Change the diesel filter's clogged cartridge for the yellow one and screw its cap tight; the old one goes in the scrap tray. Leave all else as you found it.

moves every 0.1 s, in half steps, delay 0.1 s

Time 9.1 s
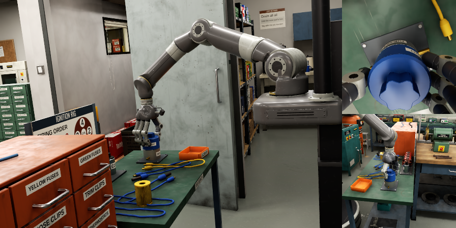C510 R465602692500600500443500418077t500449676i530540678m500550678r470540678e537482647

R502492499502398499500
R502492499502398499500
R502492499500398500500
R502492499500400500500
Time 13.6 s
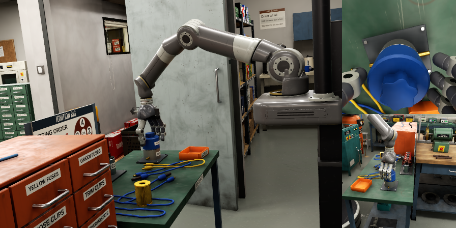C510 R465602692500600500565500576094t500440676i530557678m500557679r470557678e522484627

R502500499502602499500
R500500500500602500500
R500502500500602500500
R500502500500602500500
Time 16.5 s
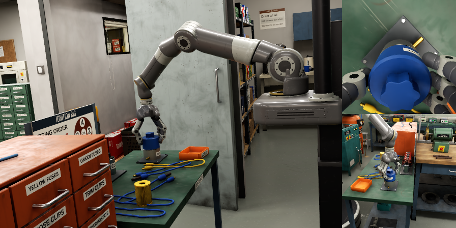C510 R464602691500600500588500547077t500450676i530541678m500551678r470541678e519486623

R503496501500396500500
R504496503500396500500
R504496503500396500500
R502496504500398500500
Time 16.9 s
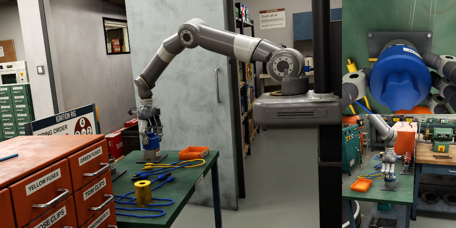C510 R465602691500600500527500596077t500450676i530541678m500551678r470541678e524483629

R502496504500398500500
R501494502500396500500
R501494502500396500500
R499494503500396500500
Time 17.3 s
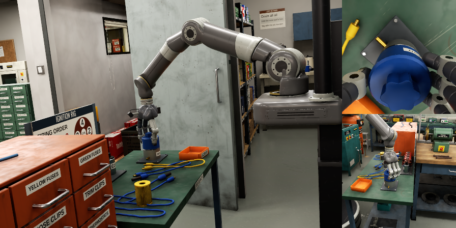C510 R465602691500600500451500587077t500450676i530541678m500551678r470541678e528481635

R499494503500396500500
R499494503500398500500
R499494503500398500500
R498494501500398500500
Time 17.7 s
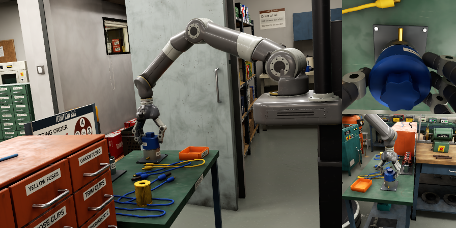C510 R465602691500600500403500525077t500450676i530541678m500551678r470541678e532481640

R498494501500398500500
R498494501500398500500
R500492500500398500500
R499492498500396500500
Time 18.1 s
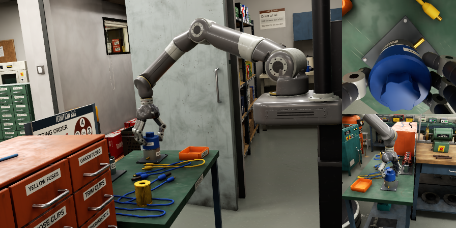C510 R465601691500600500414500449077t500450676i530541678m500551678r470541678e536481645

R499492498500396500500
R499492498500398500500
R499492498500398500500
R501492497500398500500
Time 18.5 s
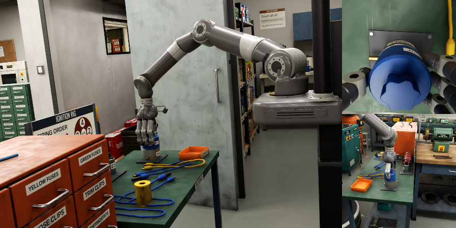C510 R465601692500600500477500403077t500450676i530541678m500551678r470541678e539483650

R501492497501398502500
R501492497500398500500
R501492497500418500500
R502492499500458500500e513500509
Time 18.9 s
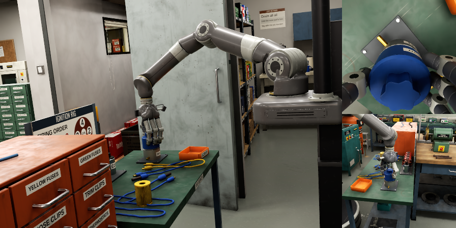C510 R464601692500600500553500415077t500450676i530541678m500551678r470541678e542484653

hold
hold
Rt500524496i500491498m500482498r500492498
Rt500509499i500497499m500493499r500497499
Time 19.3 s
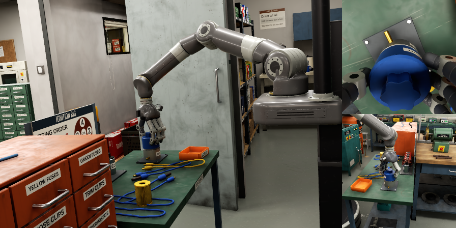C510 R464601692500600500568500427078t500450676i530541678m500551678r470541678e544485655

Rt500499500i500501500m500501500r500501500
Rt500498500i500502500m500502500r500502500
Rt500497500i500503500m500503500r500503500
Rt500497500i500504500m500504500r500504500
Rt500491500i500514500m500508500r500514500
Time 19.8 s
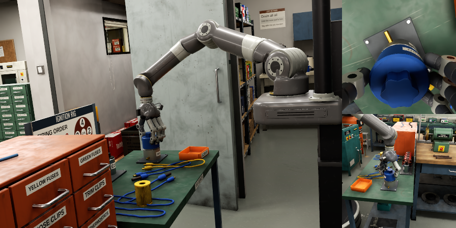C510 R465600692500600500568500427084t500447676i530544678m500554678r470544678e544485655

Rt500492500m500505500r500512500
Rt500496500i500509500m500501500
Rm500498500r500503500
R499500498500506500500
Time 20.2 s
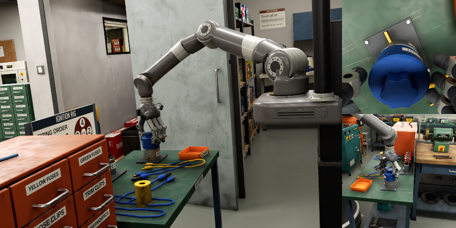C510 R465600692500600500568500427095t500440676i530556678m500558678r470556678e544485655

R499500498500540500500
R502500499500580500500
R500500500500598500500
R500500500500602500500
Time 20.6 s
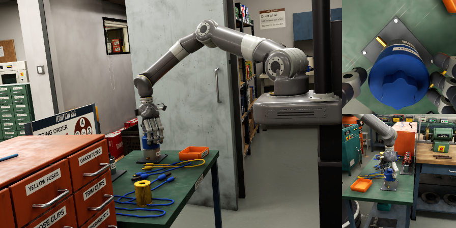C510 R465600691500600500533500405094t500440676i530557678m500557678r470557678e543484653

R500500500500604500500
R500500500500602500500
R500500500500602500500
R500500500500602500500
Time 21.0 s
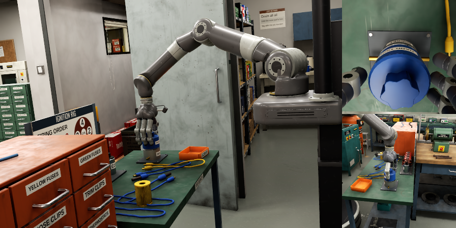C510 R465600691500600500455500411094t500440676i530557678m500557678r470557678e539482649

R501500497500602500500
R502500499500602500500
R500500500500602500500
R500500500500602500500
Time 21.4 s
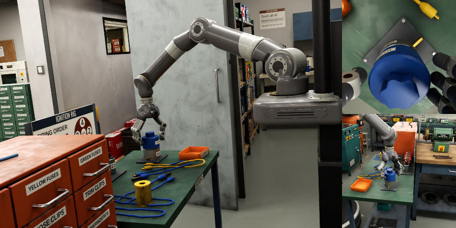C510 R465601691500600500405500470094t500440676i530557678m500557678r470557678e536481645

R500500500500602500500
R500500500500602500500
R500500500500602500500
R500500500500602500500
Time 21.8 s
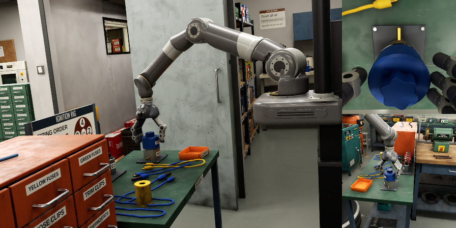C510 R465601692500600500412500547094t500440676i530557678m500557678r470557678e532481640

R500500500500602500500
R499500498500602500500
R502500499500602500500
R502500499500602500500
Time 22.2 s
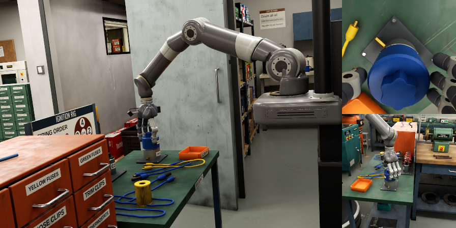C510 R465601691500600500472500596094t500440676i530557678m500557678r470557678e528481634

R500502500500602500500
R500502500500602500500
R500500500500602500500
R500500500500602500500
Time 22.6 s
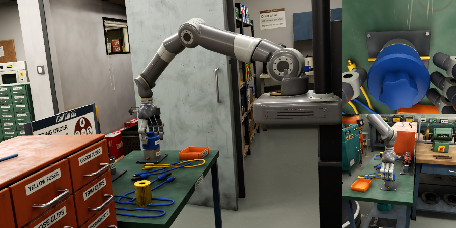C510 R465601691500600500549500587094t500440676i530557678m500557678r470557678e523483629

R500500500502602499500
R500500500500602500500
R499500498500600500500e486512480
R500500500500600500500
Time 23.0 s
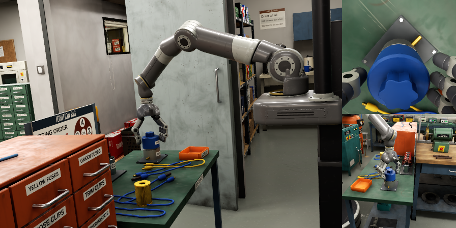C510 R465601691500600500597500526094t500440676i530557678m500557678r470557678e519485623

R500502500500602500500
R500502500500602500500
R500500500500602500500
R500500500500598500500
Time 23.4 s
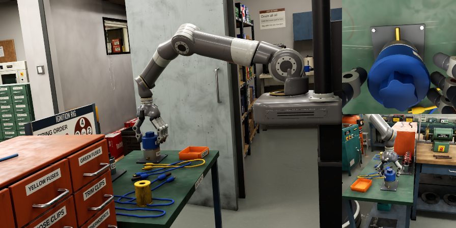C510 R465601691500600500586500449094t500440676i530557678m500557678r470557678e516489618

R500500500500562500500
R500500500500520500500
hold
hold
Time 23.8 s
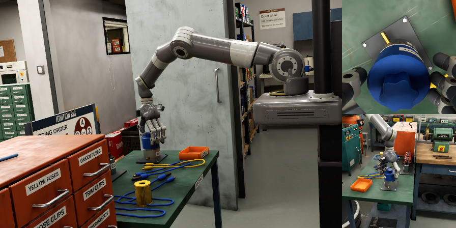C510 R465601691499600500561500421094t500440676i530557678m500557678r470557678e514492615

R500500500t500508500i500492500m500493500r500492500
Rt500513500i500488500m500488500r500488500
Ri500488500m500488500r500488500
Rt500511500i500495500m500495500r500495500
Rt500498500i500495500m500501500r500495500
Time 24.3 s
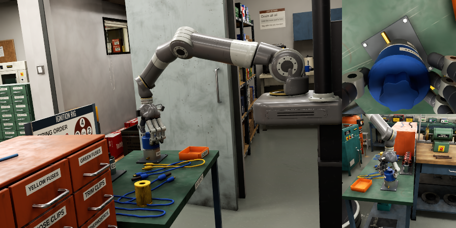C510 R465601691499600500561500421079t500448676i530547678m500550678r470546678e514492615

Rt500504500i500498500m500497500r500498500
Rt500515498i500493499m500491499r500493499
Rt500526495i500489498m500485498r500489498
R502500499499480498500t500529494i500488498m500483498r500488498
R502500499500440500500t500530494i500487498m500481498r500487498
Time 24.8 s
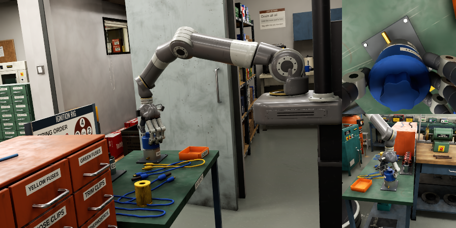C510 R465601692500600500563500423077t500450676i530541677m500550678r470541677e514492616

R502498499500408500500
R502498499500396500500m500480498
R502498499500396500500i500488498
R502498499500396500500
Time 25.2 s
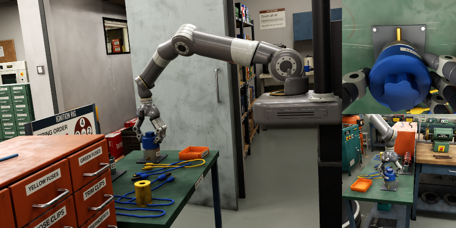C510 R464601691500600500595500470077t500450676i530540677m500550678r470540677e516489619

R502498499500396500500
R503498501500396500500
R503498501500398500500
R503496501500398500500
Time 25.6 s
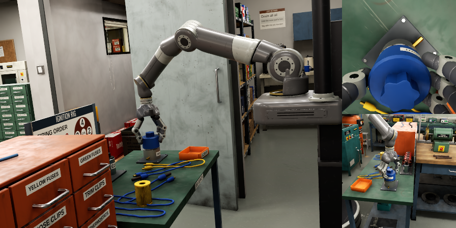C510 R464601691500600500588500548077t500450676i530540677m500550678r470540677e520485624

R503496501500398500500
R503496501500398500500
R503496501500398500500
R503496501500398500500
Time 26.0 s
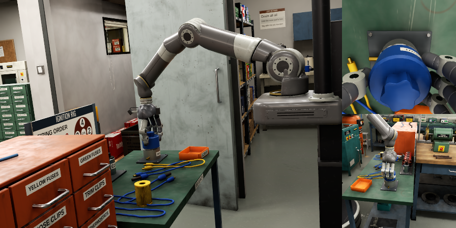C510 R465601691500600500527500596077t500450676i530540677m500550678r470540678e524482630

R501496502500398500500
R501496502500398500500
R501496502498398501500
R501496502498398501500
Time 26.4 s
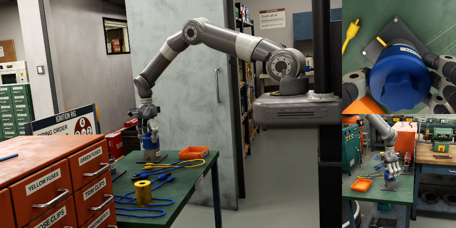C510 R465601691500600500450500587077t500450676i530540677m500550678r470540678e528481635

R501494502500398500500
R501494502500396500500
R499494503500398500500
R498494501500398500500
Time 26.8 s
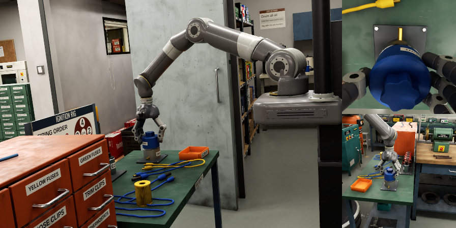C510 R465601691500600500403500525077t500450676i530540678m500550678r470541678e533480641

R498494501500398500500
R500494500500398500500
R500494500500398500500
R500494500500396500500
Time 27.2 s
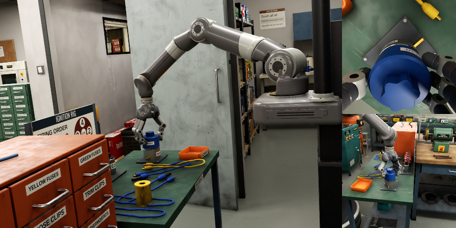C510 R465601691500600500414500449077t500450676i530540678m500550678r470541678e537481646

R499494498500398500500
R499494498500398500500
R499492498500398500500
R499492498500398500500
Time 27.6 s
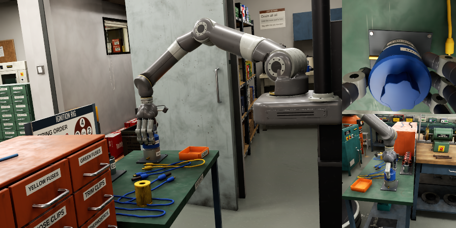C510 R465600692500600500477500403077t500450676i530540678m500550678r470541678e540482650

R501492497500398500500
R501492497500398500500
R502492499500416500500
R502494499500458500500
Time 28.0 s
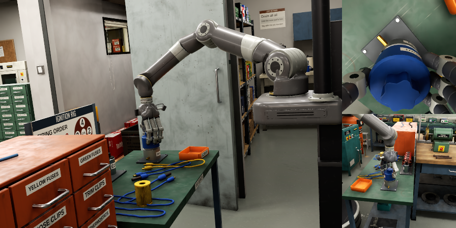C510 R464600692500600500553500415077t500450676i530540678m500550678r470541678e543484654

hold
hold
R502500499
R502488499500506500500
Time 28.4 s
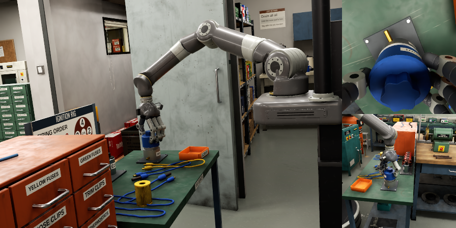C510 R465599691500600500568500427077t500450676i530540678m500550678r470541678e544484654

R500466500500516500500
R496444495500522500500
R488432484500524500500
R472440465500526500500
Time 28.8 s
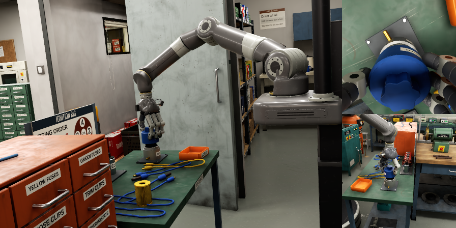C510 R464593691500600500560500420077t500450676i530540678m500550678r470541678e545480653

R449464440500526500500
R434486423501524497500
R429500417501524497500
R435518425500524500500
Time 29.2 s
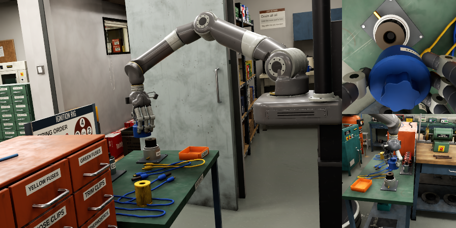C510 R454584679500600500543500410077t500450676i530540678m500550678r470541678e539477645

R448548438501524502500e459538480
R465576459500526500500
R482594480498526501500
R495596494499520503500
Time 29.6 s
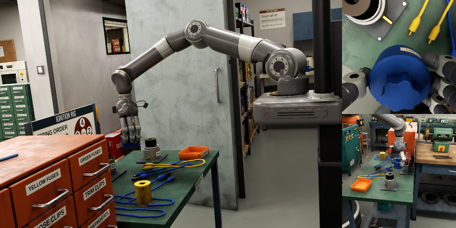C510 R443594665501600500525500403077t500450676i530540678m500550678r470541678e529485639

R503586501501512502500
R501570502501506502500
R500552500
R503532501
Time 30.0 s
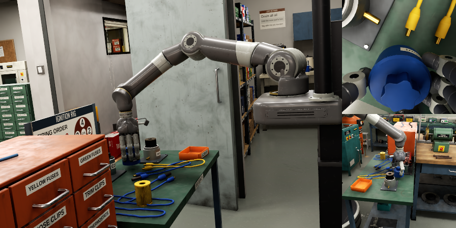C510 R442613665500600500514500401077t500450676i530540678m500550678r470541678e525497640

R503512501
R501502502
R500500500
hold
Rt500522497i500495499m500482498r500495499
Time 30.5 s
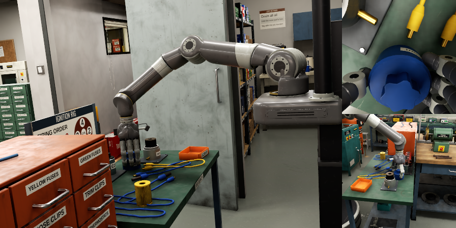C510 R442617665500600500514500401077t500450676i530540678m500550678r470541678e524499640

Rt500509503i500507502m500495502r500507502
Rt500487507i500549499m500513504r500549499
Rt500464502i500567490m500533501r500567490
Rt500459498i500562482r500562482
Rt500470495i500535483m500520497r500534483
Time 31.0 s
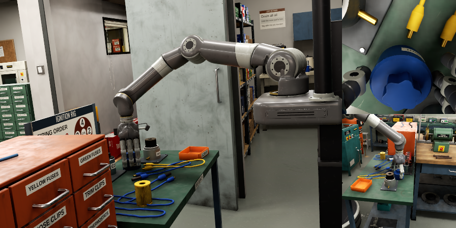C510 R442617665500600500514500401104t500438682i530584679m500566682r470584679e524499640

Rt500486496i500517489m500512497r500516489
Rt500492497i500510492r500511491
Rt500496498i500507494
R500488500t500505499m500493500
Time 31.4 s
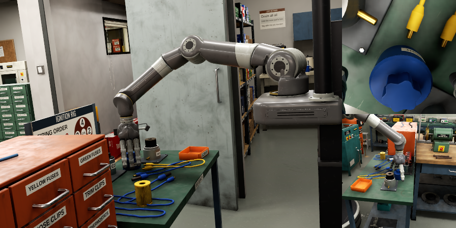C510 R442617665500600500514500401152t500409677i530620661m500589679r470620660e524499640

R500460500t500512500m500488500
R500434500t500510499m500489499
R500416500t500509499m500491499
R502414499497516504500t500507499m500490499
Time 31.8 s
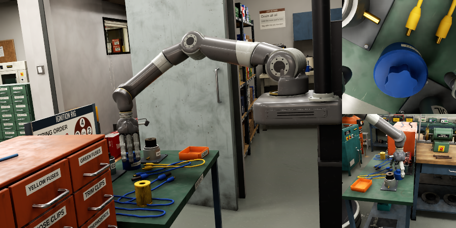C510 R442609665499600500514500401137t500418677i530624657m500578679r470624657e526494640

R503424501494550512500t500507500m500488500
R506434504490576516500t500507500m500488500
R511440508486586518500t500507499m500487500
R519448515485588519500t500507499m500488500
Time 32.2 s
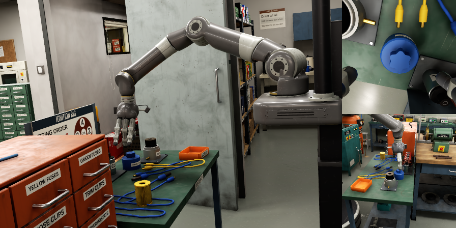C510 R442592665491600498480496402115t500426676i530624657m500565678r470624657e532479639

R533460526480586518500t500508500m500490500
R541472536476584518500t500509500m500495500
R546486540470584517500t500510500m500496500
R547496542468584516500t500510500m500498500
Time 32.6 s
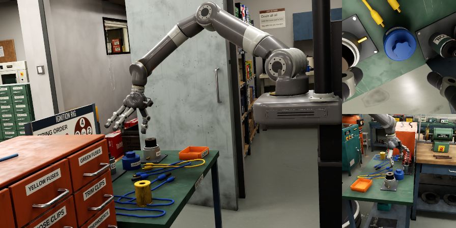C510 R448583670475597495425477438094t500435676i530624657m500553678r470624657e545466642

R549502541465582515500t500505500m500499500
R549502541462580514500t500503500i500498502m500489499r500498502
R549504541458578514500t500499500i500501500m500499500r500501500
R549504541456576515500t500503500
